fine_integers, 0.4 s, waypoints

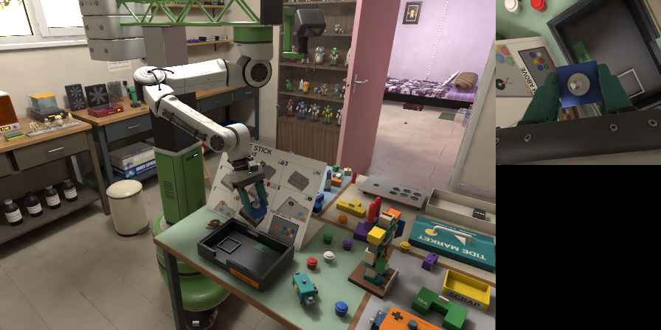R 517 -314 160, 41 -12 -91, -44 -90 -7, 49. Base. Camera 903 -1016 686, -46 78 -43, 86 50 -1
51728,-31353,16036,29591,-7059,6769,4905,0,0,0

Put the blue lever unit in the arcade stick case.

44697,-36841,9494,29784,-1873,8610,3908,-2,-1,-1
